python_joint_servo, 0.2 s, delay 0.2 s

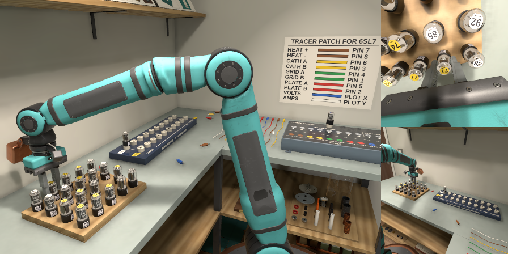R joints -4 10 98 0 72 24, 744 46 62, 0 1 -100, 35 94 1, 27. Base. Camera 227 745 514, 11 -94 -33, -99 -11 -2
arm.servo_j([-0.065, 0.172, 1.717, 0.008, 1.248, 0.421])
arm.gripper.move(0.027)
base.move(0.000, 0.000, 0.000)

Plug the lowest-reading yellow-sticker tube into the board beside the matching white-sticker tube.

arm.servo_j([-0.065, 0.161, 1.678, 0.007, 1.299, 0.422])
arm.gripper.move(0.000)
